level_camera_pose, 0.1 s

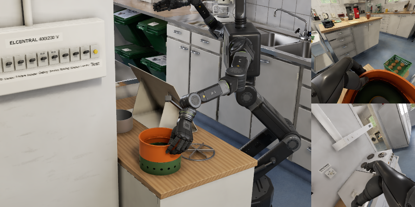R 42 519 2917, -62 33 -71, -77 -5 64, 96, tips 15 -12 123, 21 106 124, 4 106 125, -13 107 122, -28 104 102. L 61 869 1685, -50 86 -12, -22 1 98, 0, tips 19 -41 124, 24 -53 126, 5 -51 124, -12 -45 121, -28 -49 109. Base. Camera 1782, 0 37 93, 100 -1 0
R511630979438533429423495564096t500500500i500500500m500500500r500500500l500500500 L515717671450586488478501598000t500500500i500500500m500500500r500500500l500500500 B500500500

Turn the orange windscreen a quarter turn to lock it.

R510630979438533429423495564096 L515719672452587489478500598000t500492497i498505498m500502499r500502499
